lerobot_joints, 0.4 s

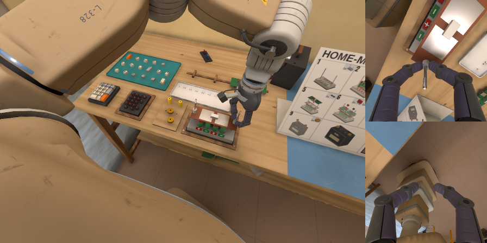R joints 146 39 -122 131 -67 33 -63, 302 -269 221, 0 0 -100, -50 -86 0, 25, tips 0 -21 146, 0 21 147. L joints 111 -5 -119 75 -64 27 41, 429 65 98, -1 -1 -100, 64 77 -1, 8, tips 0 12 145, 0 -12 145. Torso joints 465. Base. Head 35 56. Camera 83 39 523, 46 32 -83, 57 -82 0
{"right_j1.pos": 145.9, "right_j2.pos": 38.6, "right_j3.pos": -122.5, "right_j4.pos": 130.6, "right_j5.pos": -66.9, "right_j6.pos": 33.2, "right_j7.pos": -62.9, "right_grip.pos": 20, "right_thumb_x.pos": 0.0, "right_thumb_y.pos": -20.9, "right_thumb_z.pos": 145.9, "right_index_x.pos": 0.0, "right_index_y.pos": 21.0, "right_index_z.pos": 147.0, "left_j1.pos": 111.2, "left_j2.pos": -4.9, "left_j3.pos": -119.4, "left_j4.pos": 74.7, "left_j5.pos": -63.9, "left_j6.pos": 27.0, "left_j7.pos": 40.9, "left_grip.pos": 6, "left_thumb_x.pos": 0.0, "left_thumb_y.pos": 11.8, "left_thumb_z.pos": 144.9, "left_index_x.pos": 0.0, "left_index_y.pos": -12.5, "left_index_z.pos": 145.5, "t1.pos": 465.5, "forward.pos": 0.0, "left.pos": 0.0, "turn_left.pos": 0.0, "pan.pos": 34.9, "tilt.pos": 55.6}

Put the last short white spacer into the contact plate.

{"right_j1.pos": 145.9, "right_j2.pos": 38.6, "right_j3.pos": -122.5, "right_j4.pos": 130.6, "right_j5.pos": -66.9, "right_j6.pos": 33.2, "right_j7.pos": -63.0, "right_grip.pos": 20, "right_thumb_x.pos": 0.0, "right_thumb_y.pos": -20.7, "right_thumb_z.pos": 145.9, "right_index_x.pos": 0.0, "right_index_y.pos": 21.1, "right_index_z.pos": 147.0, "left_j1.pos": 110.9, "left_j2.pos": -4.8, "left_j3.pos": -119.4, "left_j4.pos": 74.9, "left_j5.pos": -63.8, "left_j6.pos": 26.5, "left_j7.pos": 41.1, "left_grip.pos": 0, "left_thumb_x.pos": 0.0, "left_thumb_y.pos": 6.8, "left_thumb_z.pos": 142.9, "left_index_x.pos": 0.0, "left_index_y.pos": -4.4, "left_index_z.pos": 142.5, "t1.pos": 465.5, "forward.pos": 0.0, "left.pos": 0.0, "turn_left.pos": 0.0, "pan.pos": 34.9, "tilt.pos": 55.6}
